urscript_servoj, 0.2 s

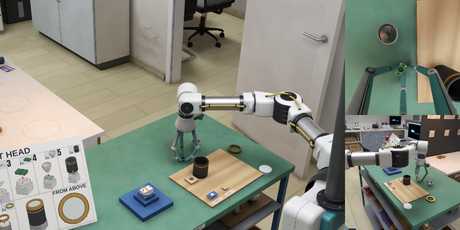R joints 98 32 -97 75 94 -86 -102, 719 -216 15, 0 0 -100, -82 57 0, 21, tips 0 -20 202, 11 9 200, -12 10 200. Torso joints 288. Base. Camera -357 993 1170, 59 -62 -51, -71 -71 4
servoj([1.7178, 0.5651, -1.6898, 1.3161, 1.6380, -1.4987, -1.7865])
rq_move(225)
set_thumb([0.000, -0.020, 0.202])
set_index([0.011, 0.009, 0.200])
set_middle([-0.012, 0.010, 0.200])
set_torso([0.288])
set_base([0.000, 0.000, 0.0000])

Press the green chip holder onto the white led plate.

servoj([1.7209, 0.5640, -1.6883, 1.3157, 1.6404, -1.5027, -1.7858])
rq_move(246)
set_thumb([0.000, 0.003, 0.194])
set_index([0.005, -0.009, 0.194])
set_middle([-0.006, -0.009, 0.194])
